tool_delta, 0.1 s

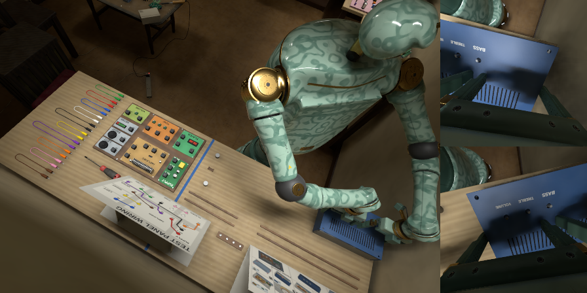R 585 945 170, 8 99 -9, 89 -12 -44, 110. L 720 943 105, -12 99 2, 89 11 -45, 110. Base. Camera 1034, 9 89 44, 100 -10 0

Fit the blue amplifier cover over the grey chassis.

R501505503498500500500 L498492505503499501500 B500500500
